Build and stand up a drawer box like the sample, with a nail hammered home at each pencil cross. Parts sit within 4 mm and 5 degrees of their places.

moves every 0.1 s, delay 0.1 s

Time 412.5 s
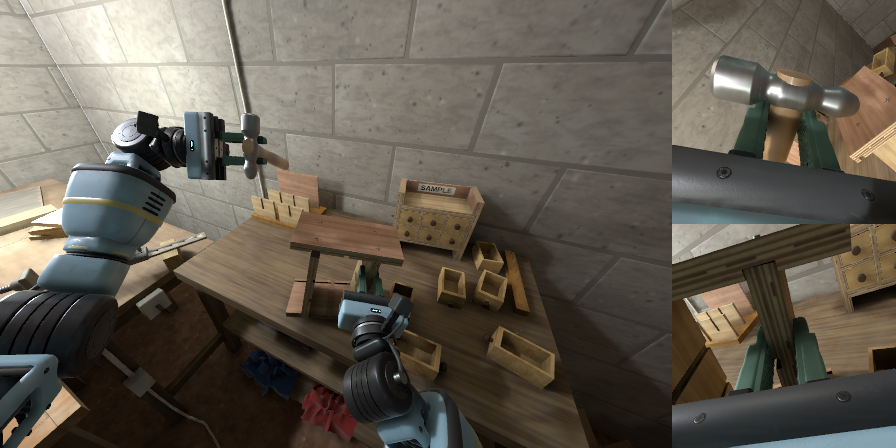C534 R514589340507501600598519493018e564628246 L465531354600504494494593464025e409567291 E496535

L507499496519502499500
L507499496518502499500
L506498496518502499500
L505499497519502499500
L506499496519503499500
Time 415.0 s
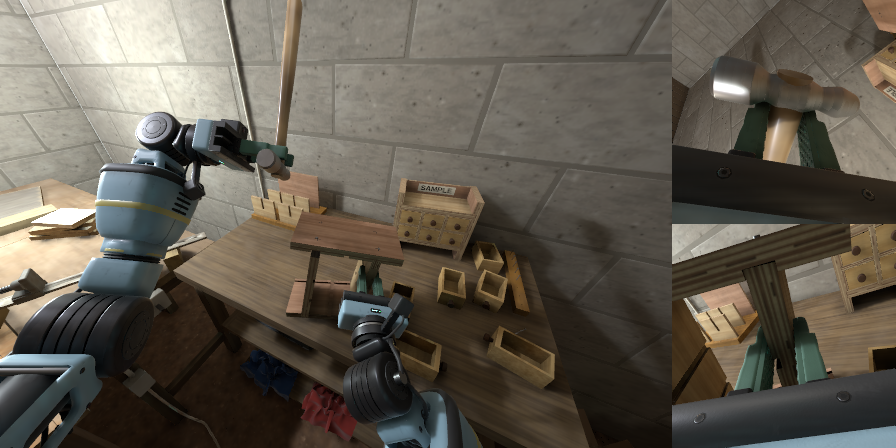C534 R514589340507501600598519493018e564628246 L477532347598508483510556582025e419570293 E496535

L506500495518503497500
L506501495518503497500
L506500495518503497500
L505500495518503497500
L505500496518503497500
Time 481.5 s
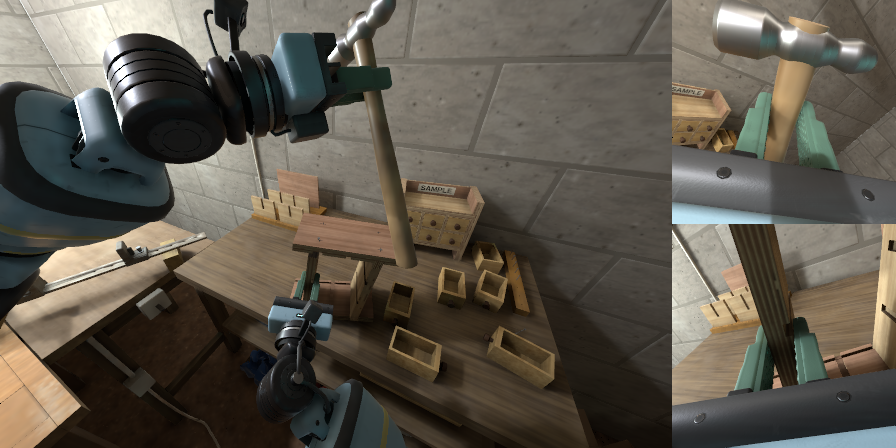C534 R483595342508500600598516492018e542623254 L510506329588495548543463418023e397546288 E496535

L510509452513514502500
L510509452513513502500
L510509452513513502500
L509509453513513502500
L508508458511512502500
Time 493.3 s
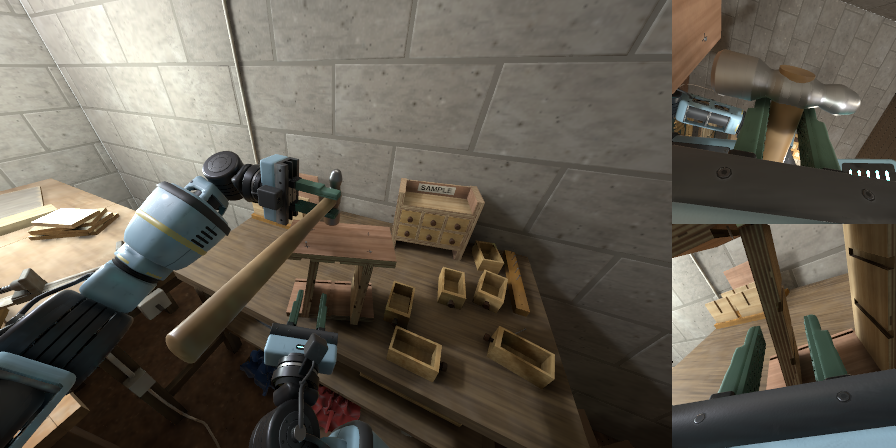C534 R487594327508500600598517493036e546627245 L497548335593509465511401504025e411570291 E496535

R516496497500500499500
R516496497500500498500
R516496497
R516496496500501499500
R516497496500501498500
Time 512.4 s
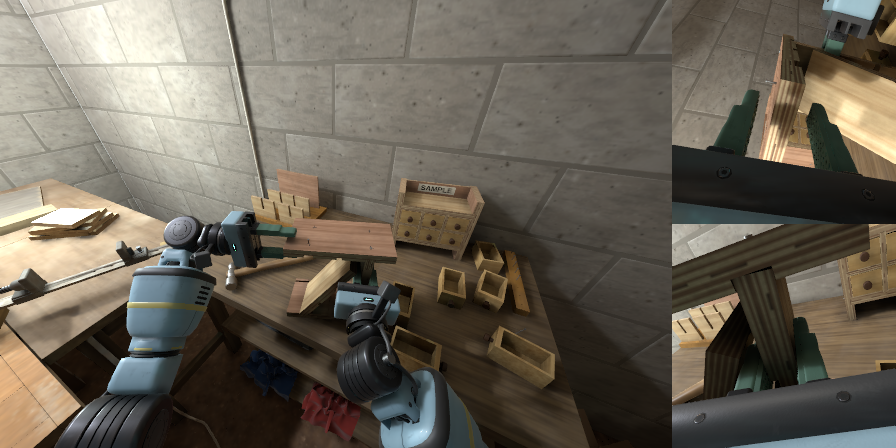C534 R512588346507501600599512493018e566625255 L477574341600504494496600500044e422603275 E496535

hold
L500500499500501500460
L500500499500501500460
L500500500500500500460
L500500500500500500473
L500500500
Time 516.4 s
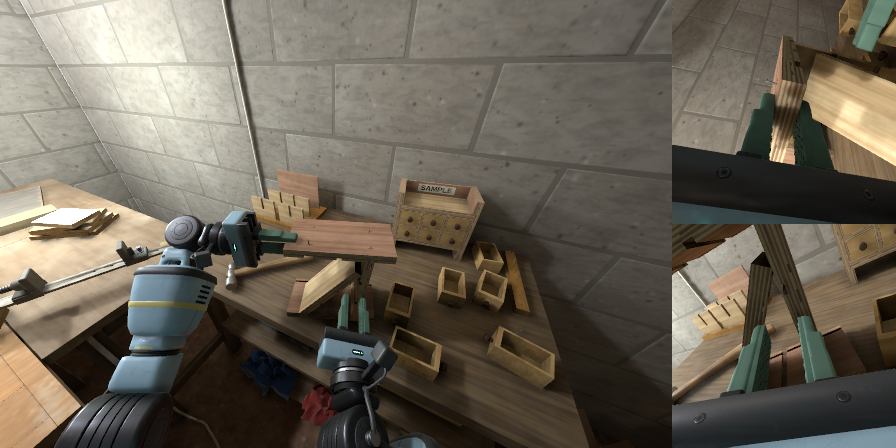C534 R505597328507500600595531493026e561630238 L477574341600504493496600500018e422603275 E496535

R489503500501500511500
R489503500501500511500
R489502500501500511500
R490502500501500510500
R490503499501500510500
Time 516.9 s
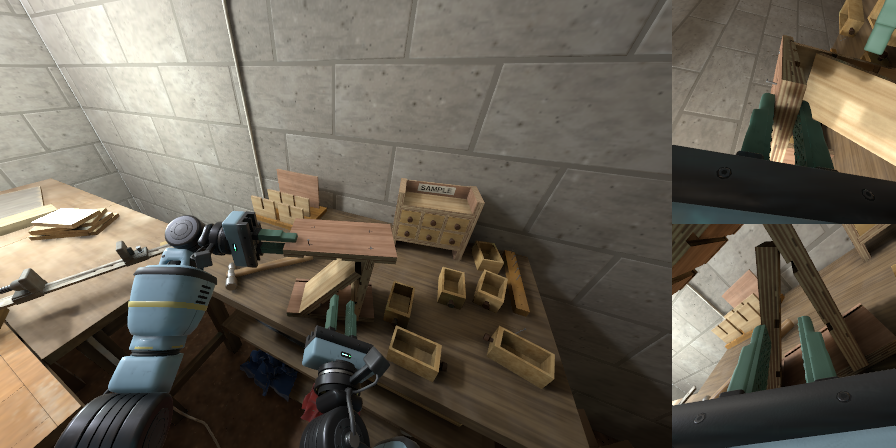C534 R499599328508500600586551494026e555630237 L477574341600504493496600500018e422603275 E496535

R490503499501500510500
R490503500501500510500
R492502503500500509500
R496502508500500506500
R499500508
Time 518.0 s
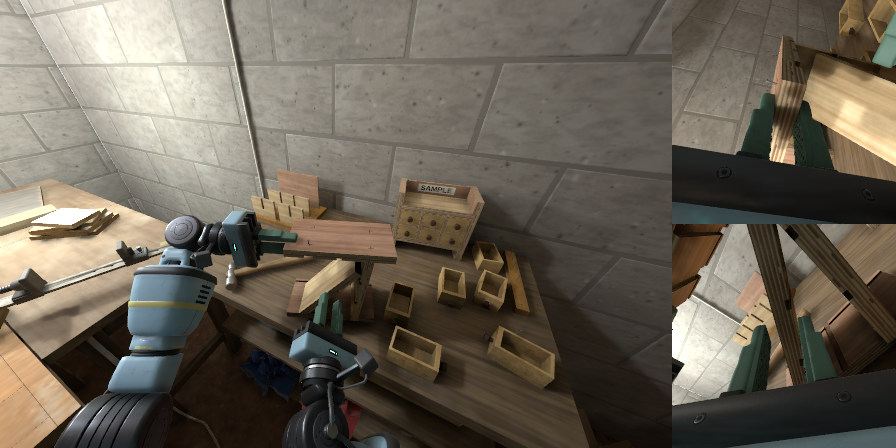C534 R494600330508500600576565494027e551629238 L477574341600504493496600500018e422603275 E496535

R502501519
R502501523
R502499521
R501500515
R501500508
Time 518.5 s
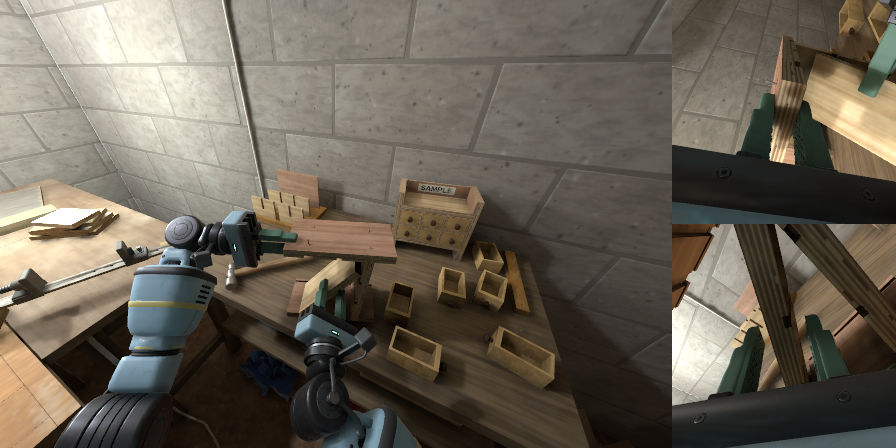C534 R495600340508499600576565495038e550628245 L477574341600504493496600500018e422603275 E496535

hold
hold
hold
R500500500500500500462
hold
hold
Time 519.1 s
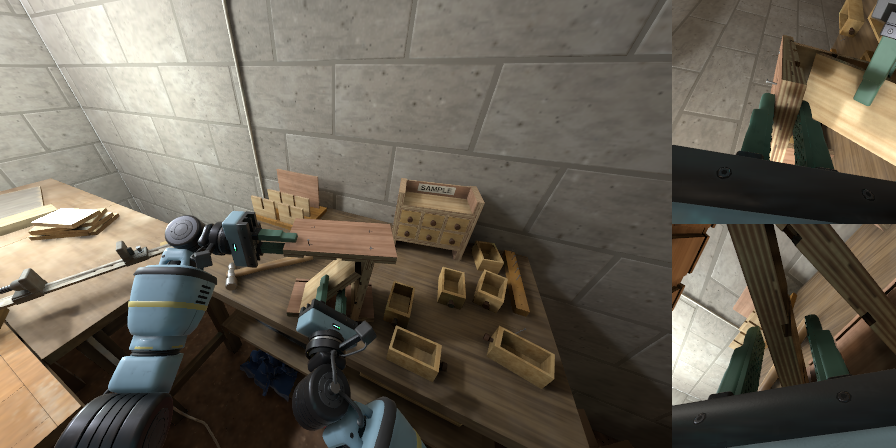C534 R495600342508499600576565495018e550628245 L477574341600504493496600500018e422603275 E496535

hold
hold
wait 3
R499497500500501497500 L501498500500499502500
R497494499500501494500 L502497500500499503500
R495492499500500491500 L502496500501500504500
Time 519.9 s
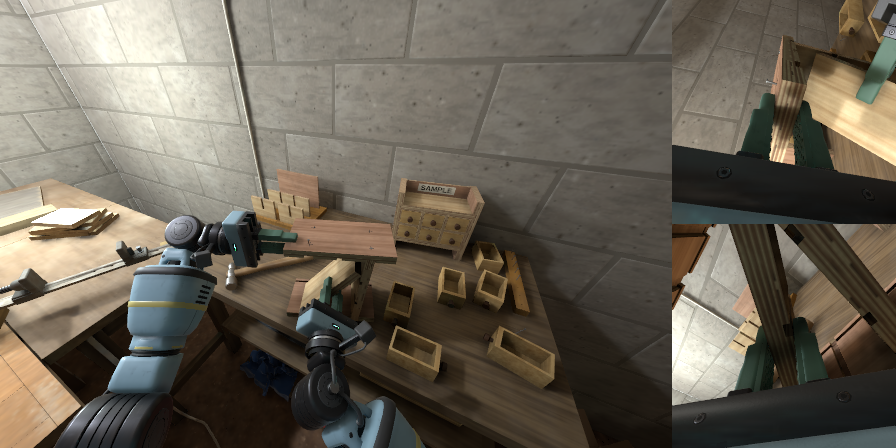C534 R495599342509499600578562494018e549627246 L477573341600505493495600500018e422603275 E496535

R494492499500500490500 L501495500501500505500
R492492499500500489500 L501495500500499505500
R490493500500500488500 L501495500500499504500
R490493500500500487500 L501496500501500504500
R490494500499500487500 L501496501501500504500
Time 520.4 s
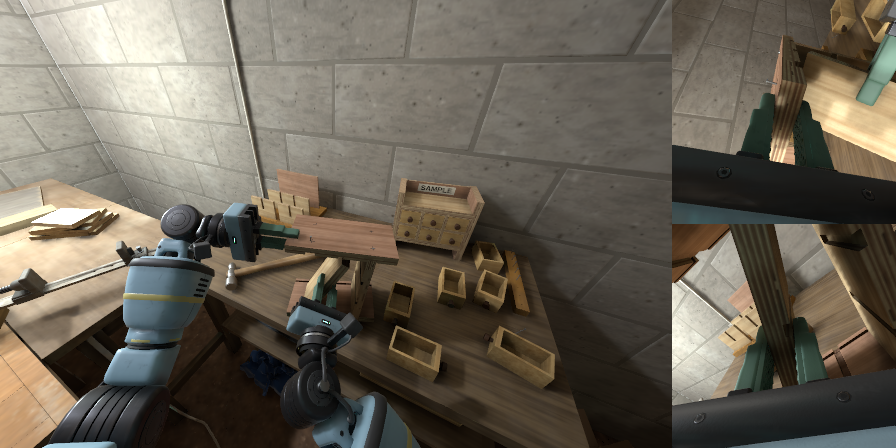C534 R491596341509498600589545493018e546626249 L478570341599513494487599500018e421600278 E496535

R490496501499500489500 L501498500
R491497501500500490500 L500498500
R492497501500500492500 L500499500500500501500
R494498500500500494500
R497498500
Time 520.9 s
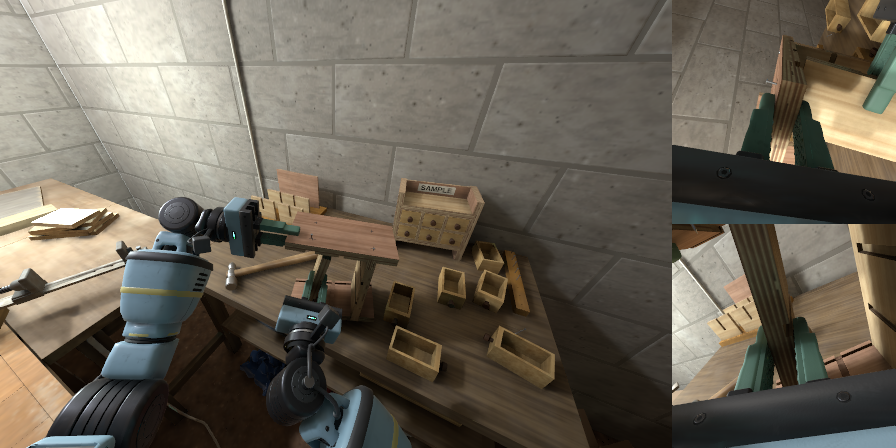C534 R486594342508498600596527493018e543625251 L478569341599516493484599501018e420599278 E496535

R499499500500500499500
hold
hold
R499500500500499498500
R497500500499499496500
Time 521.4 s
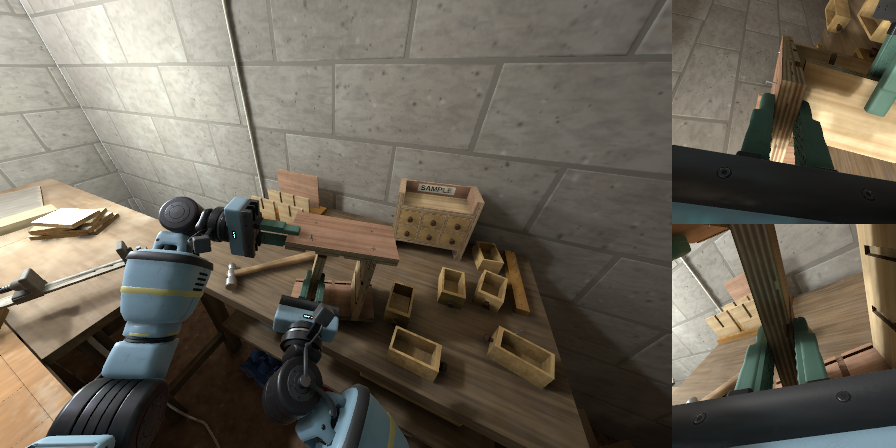C534 R485594342508498600597524493018e543625252 L478569341599516493484599501018e420599278 E496535

R495500500499499494500
R494499500499500494500
R495500501500500494500
R496500501500500495500
R497501500500500497500
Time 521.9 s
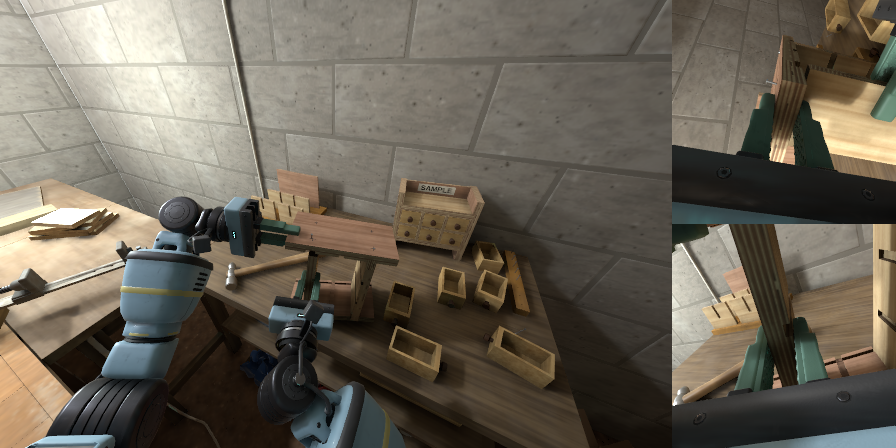C534 R483594342507499600599514493018e542624253 L478569341599516493484599501018e420599278 E496535

R498501500500500498500
R498501500500500498500
R499501500500500498500
R499501500
hold
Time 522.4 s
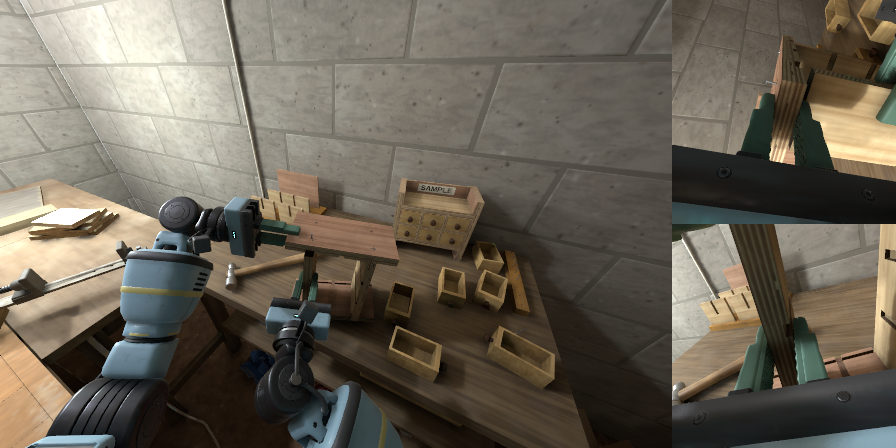C534 R482594342507499600599511493018e541623253 L478569341599516493484599501018e420599278 E496535

hold
hold
R499500500500500498500 L498501500
R498500500500500497500 L496502500500499499500
R497500500500501497500 L494502500
R497500500500501496500 L493501501500500499500
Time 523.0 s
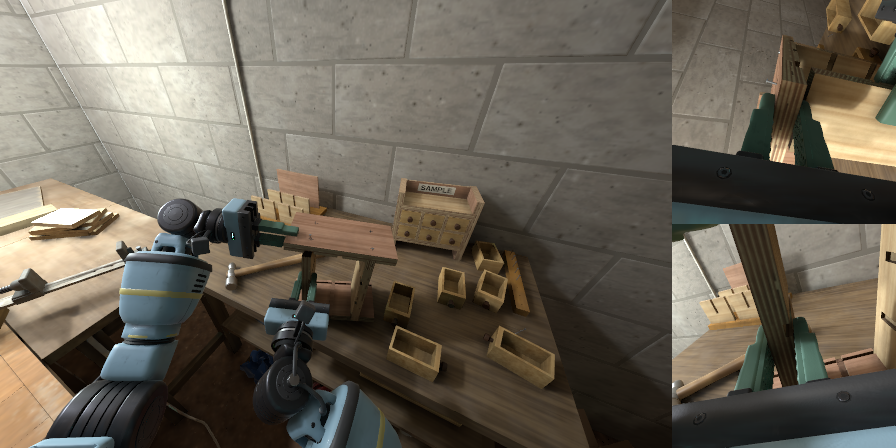C534 R480594342508499600599507492018e540623254 L476570341599514494486599501018e420600278 E496535

R496500501500500496500 L492501501
R497500501500500496500e500497505 L492501500
R497500500500500496500 L493501500500499499500
R497500500500500497500 L493502501
R498500500500500498500 L495501501
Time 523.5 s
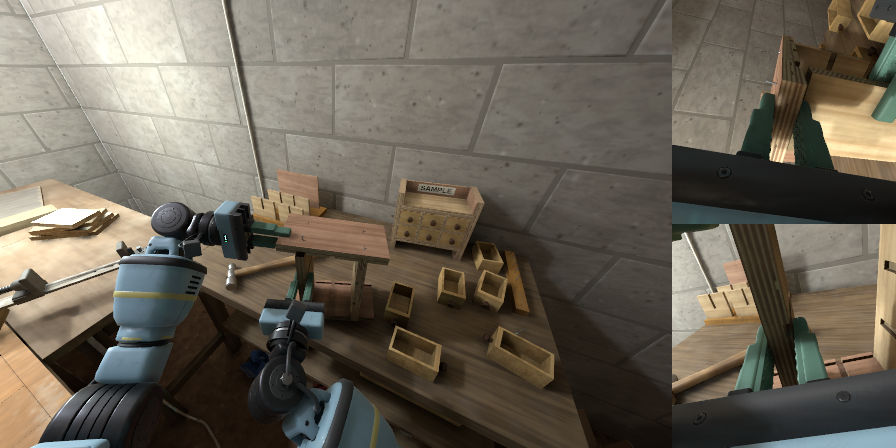C534 R479595342508499600600501492018e540622255 L473571341599512494488599500018e418600277 E496535

L496501501500500500500
hold
L499502500500499499500
hold
hold
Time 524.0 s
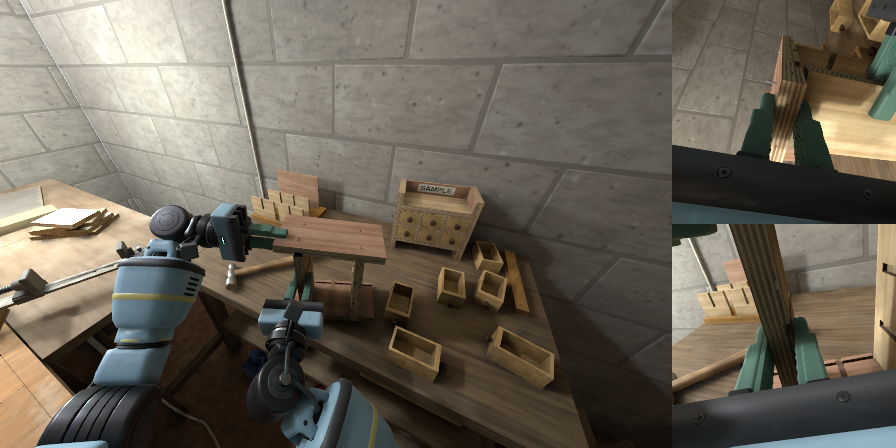C534 R479595342507499600600501493018e540622255 L472572341599510494490600500018e418601276 E496535

L500499501500500501500
hold
L500500500
R500500500500500500518
hold
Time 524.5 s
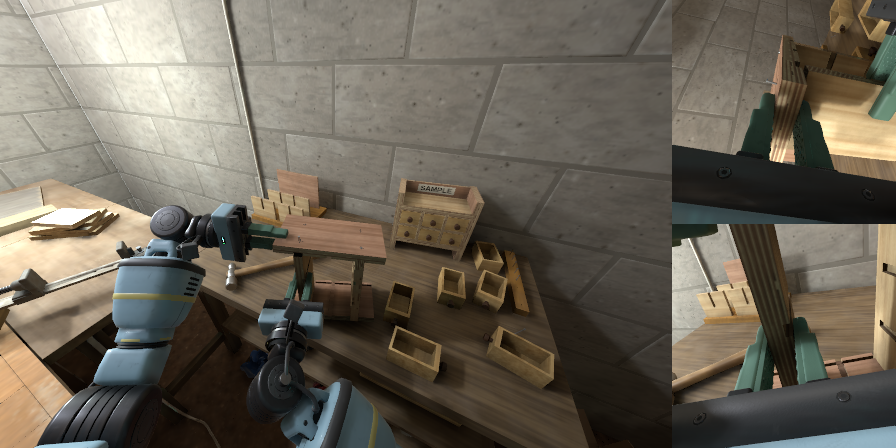C534 R479595342507499600600501493021e540622255 L472571341599510494490599500018e418601276 E496535

hold
hold
hold
hold
R500500499
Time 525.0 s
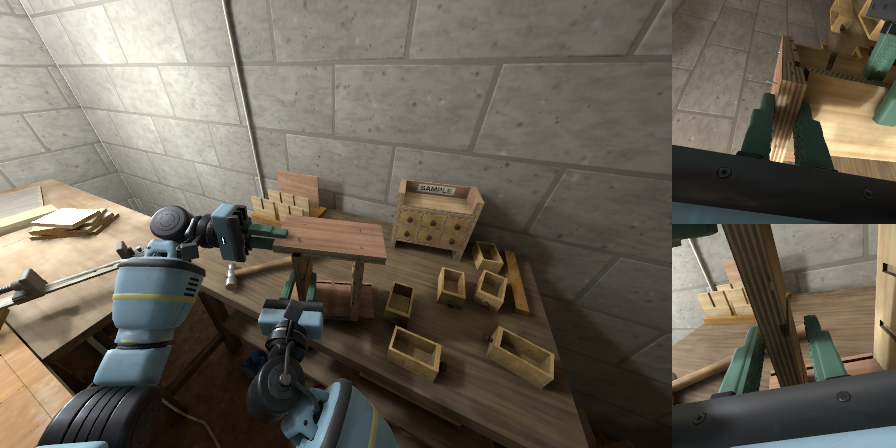C534 R479595342507499600600501493036e540622255 L472571341599510494490599500018e418601276 E496535

R499500494
R499501489
R499501487
R499500487
R499499487
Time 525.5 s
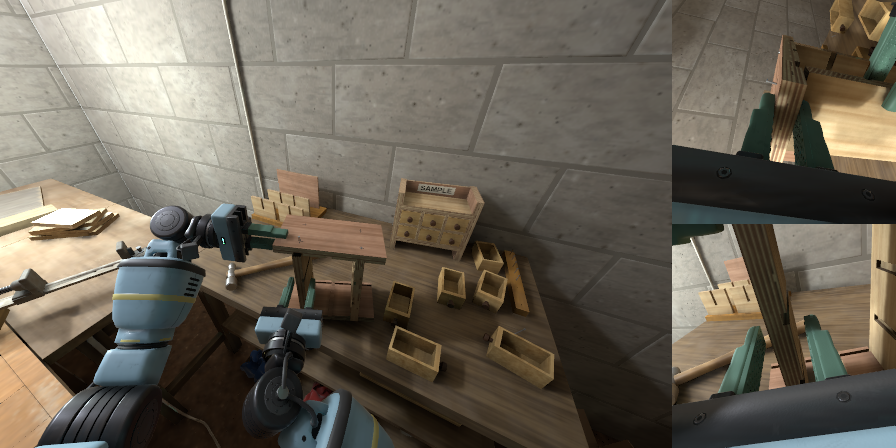C534 R478595337507499600600501493036e540624252 L472571341599510494490599500018e418601276 E496535

R499500487
R501500487
R503499487
R508498490
R512497493
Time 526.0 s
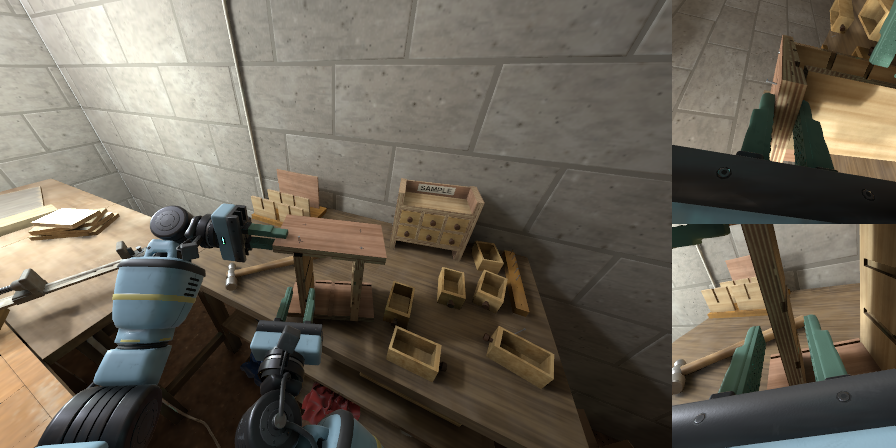C534 R480594330507499600600501493036e542625248 L472571341599510494490599500018e418601276 E496535

R515497496
R516497497
R516497498
R516497498
R516496498
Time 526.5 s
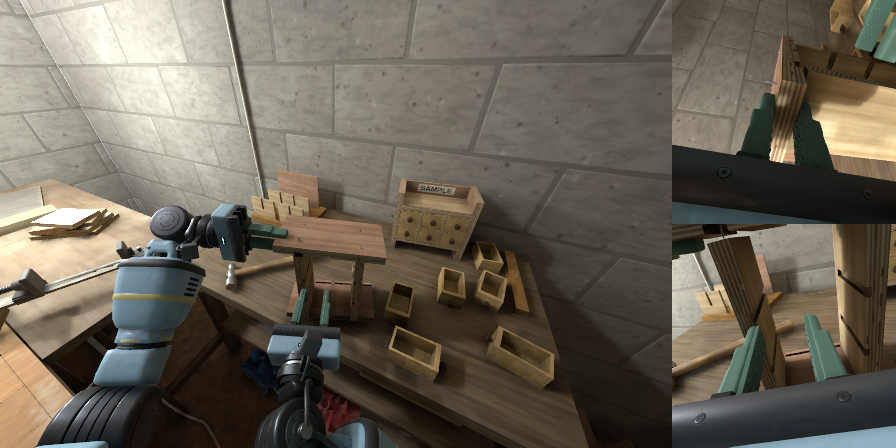C534 R488593328507499600600501493036e548627246 L472571341599510494490599500018e418601276 E496535

R516496498
R516497498
R516497498
R516497498500500501500e513501500
R516496498e513501500
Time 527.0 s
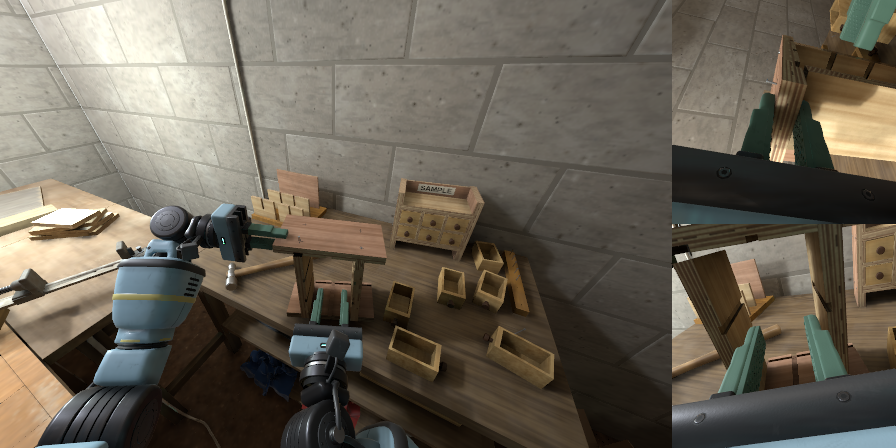C534 R497591327507499600600501493036e555628245 L472571341599510494490599500018e418601276 E496535

R516496498e512501499
R516497498e512501498
R517497498e513501498
R517497500e513500498
R513497506e509499502
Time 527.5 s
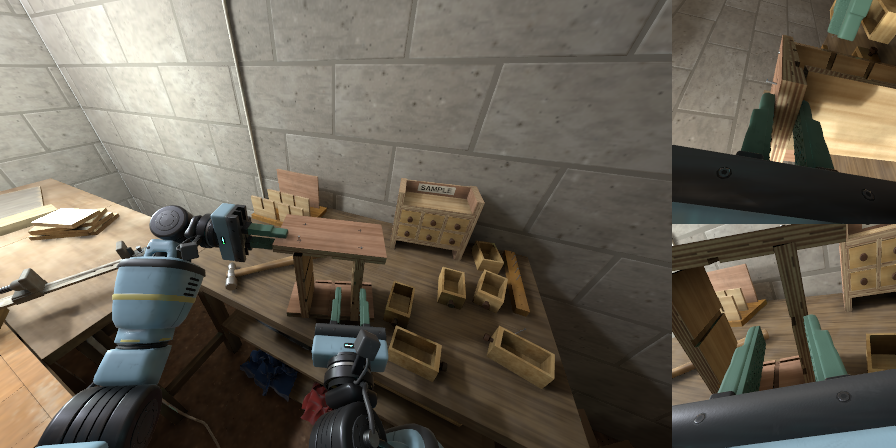C534 R506589326507499600600502493036e563629244 L472571341599510494490599500018e418600276 E496535

R507498511e505498507
R502499508e501498506
R501500503
hold
hold
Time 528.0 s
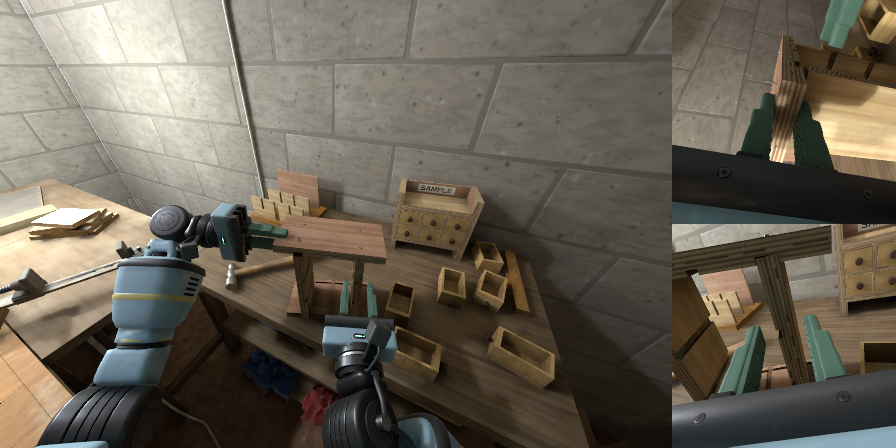C534 R508588330507499600600502493036e564628246 L472571341599510494490599500018e418600276 E496535

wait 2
R500500502
R500500505
R501500512
R501500518
R502500521
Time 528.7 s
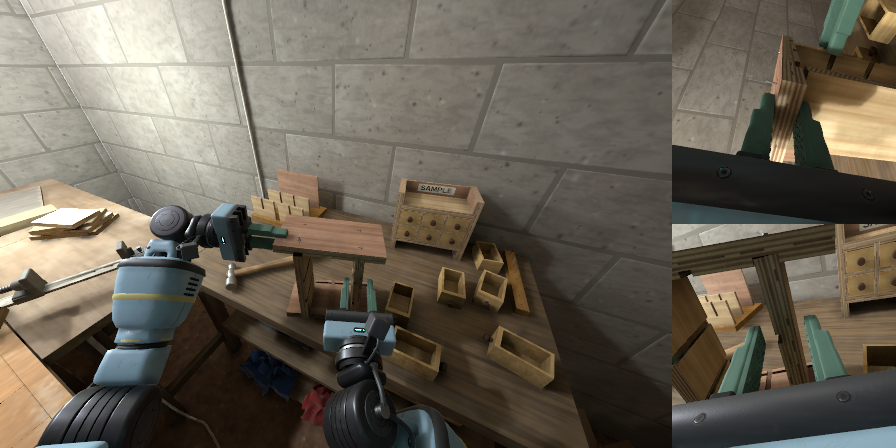C534 R508588334507499600600502493036e564627249 L472571341599510494490599500018e418600276 E496535

R502500521
R502499517
R501500513
R500500507
hold
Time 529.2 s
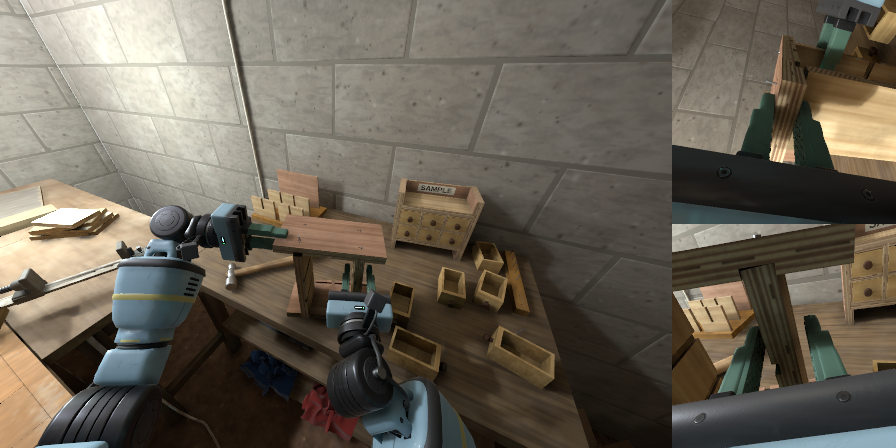C534 R509588343507499600600502493036e564626253 L472571341599510494490599500018e418600276 E496535

hold
R500500499500500500464
hold
R500500500
hold
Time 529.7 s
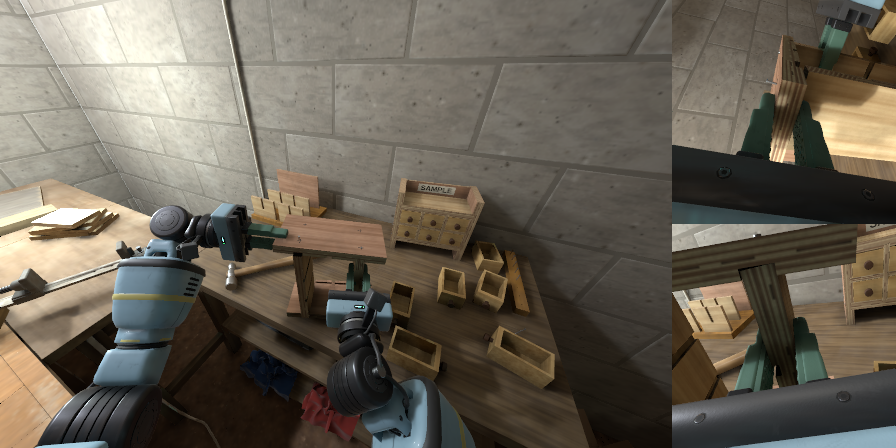C534 R509588342507499600600502493018e564626253 L472571341599510494490599500018e418600276 E496535

hold
hold
L499500500
R499500500 L498500500
hold
R499500500500500500500
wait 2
L499500500500500501526
hold
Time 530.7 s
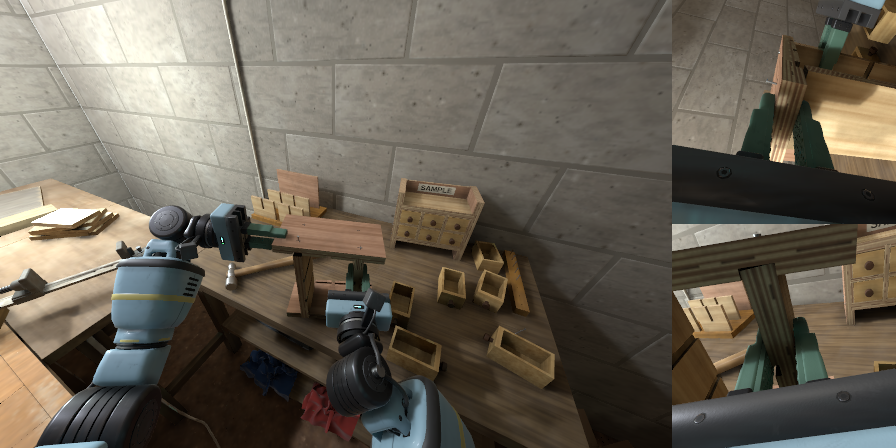C534 R508588342507499600600501493018e563626253 L471571341599510494490599500020e418600276 E496535

hold
hold
hold
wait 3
L490499501
L478498502
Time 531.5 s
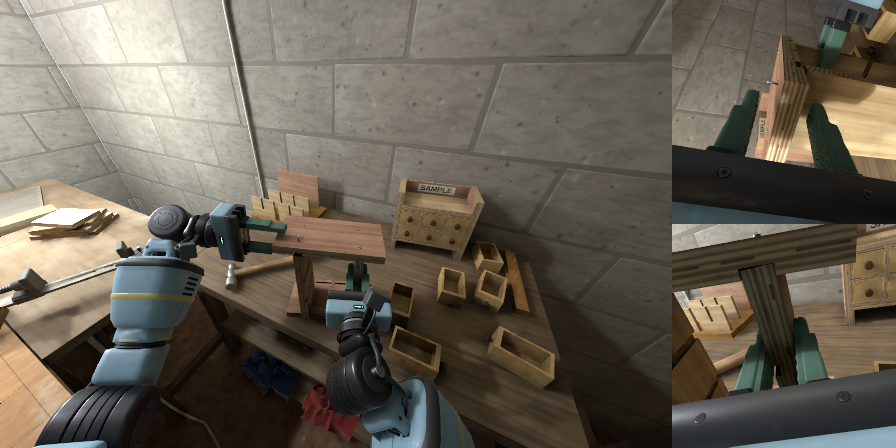C534 R508588342507499600600501493018e563626253 L471571341599511494489599500044e417600277 E496535

L466498503501501501500
L462499504502502503500
L471504506506505507500e479478508
L486511507508508511500e479472511
L493514509509510512500e481468512
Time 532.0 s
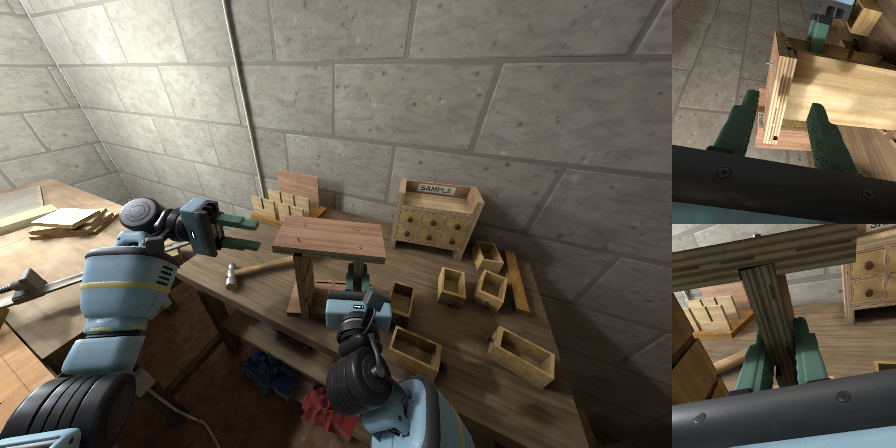C534 R509588342507499600600501493018e563626253 L455572344598519489482598507044e407590280 E496535

L493515509510510513500e487467513
L492514509510509513500e493468513
L492514509510509513500e497469512
L493515510510509513500e503472512
L492515510510509514500
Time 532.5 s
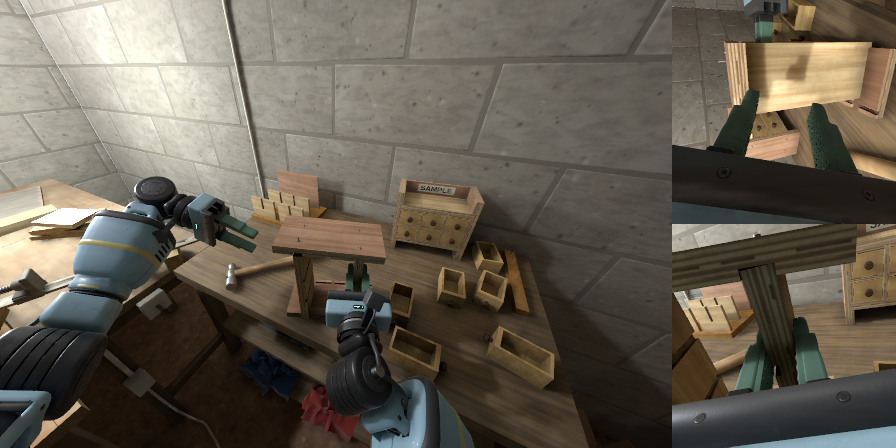C534 R508588342507499600600501493018e563626253 L451580348587544477463588529044e404573287 E496535

L492515510510509514500
L492514510510510513500
L492514510509510513500
L492514510510509513500
L491514511510509513500
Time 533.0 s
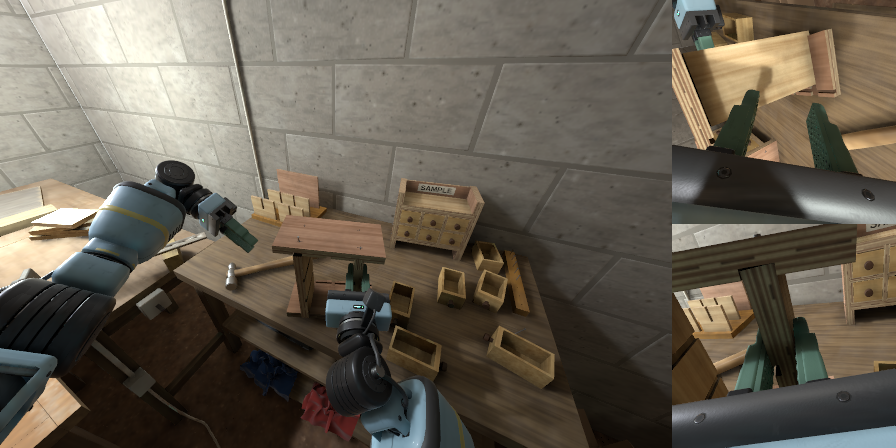C534 R508588342507499600600501493018e563626253 L446588354569567473451571551044e410561293 E496535

L491514511510509513500
L491513512510509513500
L491514512510510514500
L491513512510510514500
L491513512510509513500
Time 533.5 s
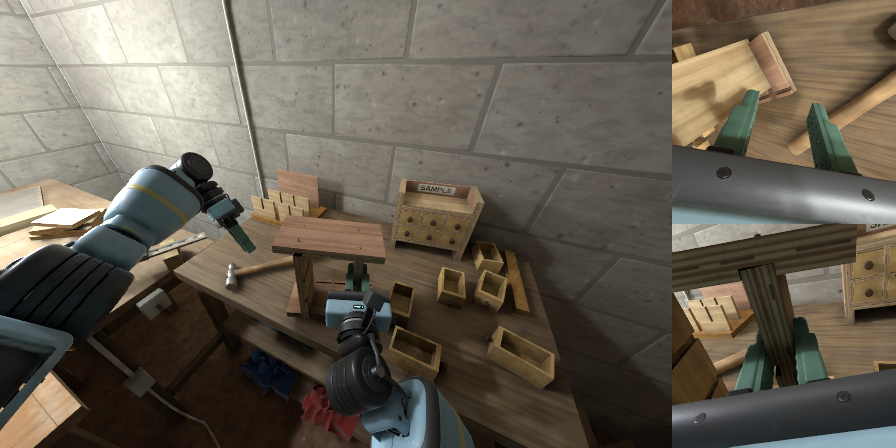C534 R508588342507499600600501493018e563626253 L441595360545586476448547571044e419553296 E496535

L490513512510509513500
L490513512510509513500
L490512513510510513500
L490512513510510513500
L491512512510509512500
